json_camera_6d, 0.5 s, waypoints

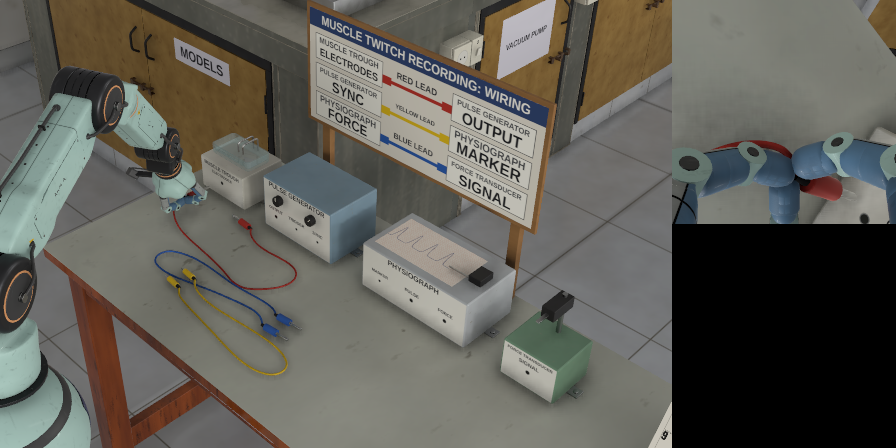R -344 -50 2236, 8 46 89, 61 -72 32, 1, tips 0 -2 133, 12 8 133, -9 5 131. Base. Camera 1308, 1 -81 -59
{"arm": {"position": [-0.344, -0.050, 2.236], "rotation": [-0.785, -0.519, 0.338, 0.614, -0.723, 0.316], "gripper": 0.001, "thumb": [0.000, -0.002, 0.133], "index": [0.012, 0.008, 0.133], "middle": [-0.009, 0.005, 0.131]}, "base": [0.000, 0.000, 0.000]}

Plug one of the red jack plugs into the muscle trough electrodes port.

{"arm": {"position": [-0.325, -0.058, 2.231], "rotation": [-0.791, -0.511, 0.336, 0.607, -0.726, 0.323], "gripper": 0.000, "thumb": [0.000, 0.002, 0.131], "index": [0.006, 0.004, 0.130], "middle": [-0.008, 0.004, 0.130]}, "base": [0.000, 0.000, 0.000]}
